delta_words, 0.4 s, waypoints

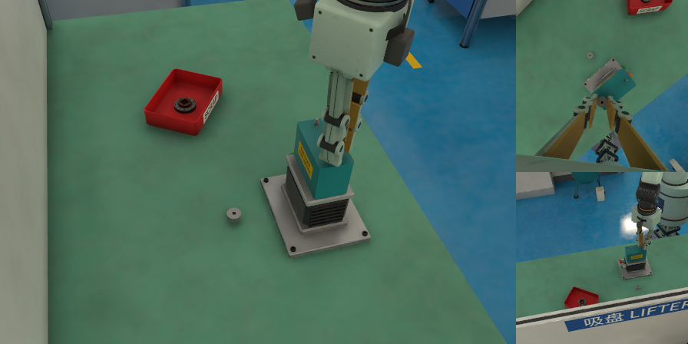R 137 523 555, 0 100 0, 54 0 84, 24. Base. Camera 732, 3 73 68, 100 -3 0

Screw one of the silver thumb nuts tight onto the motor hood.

R down 7 close 6 B500500500
